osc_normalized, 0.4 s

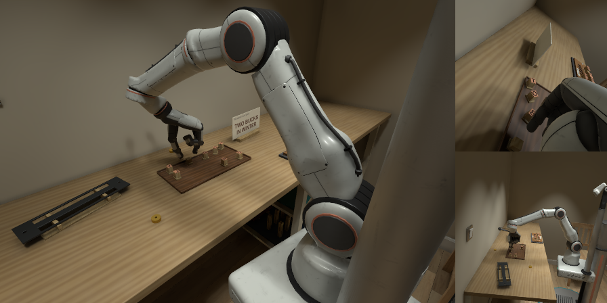R 651 63 861, 0 0 -100, 5 -100 0, 22, tips 21 36 176, 22 97 178, 9 61 105, -14 57 94, -30 55 85. Base. Camera -100 355 1264, 75 -48 -46, -54 -84 -2

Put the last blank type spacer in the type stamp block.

[0.027, -0.001, -0.110, 0.000, 0.000, 0.000, 0.96, 0.001, 0.057, 0.000, 0.004, -0.052, 0.001, 0.000, 0.000, 0.000, 0.000, 0.000, 0.000, 0.000, 0.000, 0.000, 0.000, 0.000, 0.000]
